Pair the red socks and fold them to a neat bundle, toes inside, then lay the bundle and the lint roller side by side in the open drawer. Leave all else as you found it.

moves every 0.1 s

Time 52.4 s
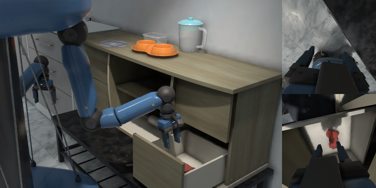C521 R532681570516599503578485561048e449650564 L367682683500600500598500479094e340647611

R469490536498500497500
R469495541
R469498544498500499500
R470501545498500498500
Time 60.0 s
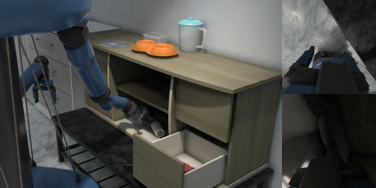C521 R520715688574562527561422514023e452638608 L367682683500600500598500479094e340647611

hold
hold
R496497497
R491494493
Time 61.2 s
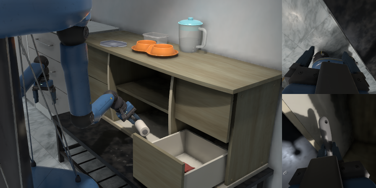C521 R496701660561575525571434526023e438651571 L367682683500600500598500479094e340647611

R496480456492495511500
R501479455492494512500
R504478454492494512500
R506478454492494512500
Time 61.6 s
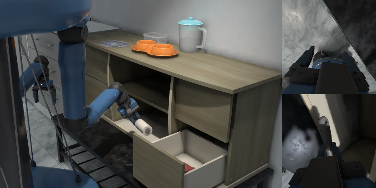C521 R496691640544588521578452539023e433651559 L367682683500600500598500479094e340647611

R507478453492493512500
R508478453493493512500
R509479453493493512500
R511482453493494511500
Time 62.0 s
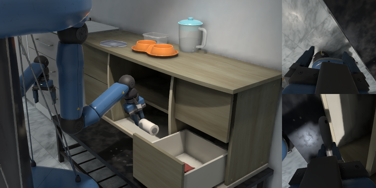C521 R500682619525596516580471553023e430651558 L367682683500600500598500479094e340647611

R516485454495495509500
R520489455497497506500
R524493456500500502500
R528496457502503499500
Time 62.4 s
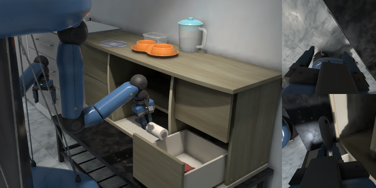C521 R508678600517597516580477556023e430651561 L367682683500600500598500479094e340647611

R531499458503504498500
R534502458503503497500
R535503457502503497500
R535503457502504497500
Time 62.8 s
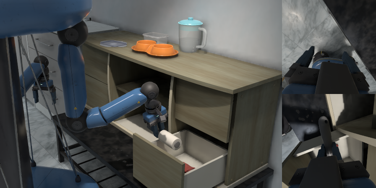C521 R522679582521596520581472551023e435651563 L367682683500600500598500479094e340647611

R535503457503504497500
R533504458503503498500
R524509462500502501500
R513517468496500506500
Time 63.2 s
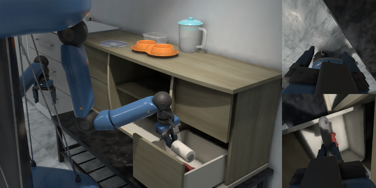C521 R534682565521595522583471548023e445651562 L367682683500600500598500479094e340647611

R500527475491496512500
R489533480488494518500
R483535483487493520500
R483535485488492519500
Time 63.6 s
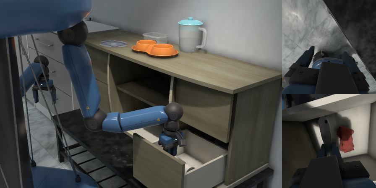C521 R529697557493600506581502558023e453650561 L367682683500600500598500479094e340647611

R488530490492494514500
R494525495496498507500
R497521498498499502500
R499518499
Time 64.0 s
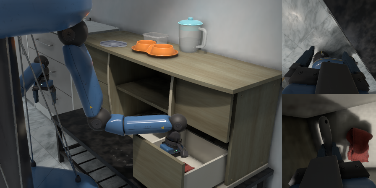C521 R526708554482598500578514561023e457649561 L367682683500600500598500479094e340647611

R500513500
R500508500
hold
R500500500
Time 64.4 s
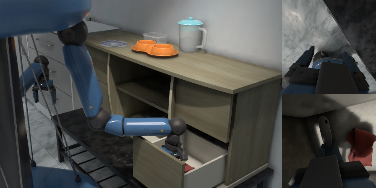C521 R526711554483599500578514561023e457649562 L367682683500600500598500479094e340647611

hold
hold
R500500500500500500514
hold
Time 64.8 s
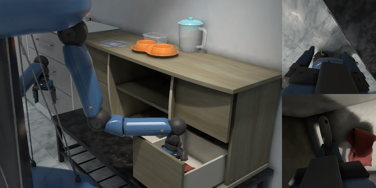C521 R526711554483599500578514561023e457649562 L367682683500600500598500479094e340647611

hold
hold
hold
hold
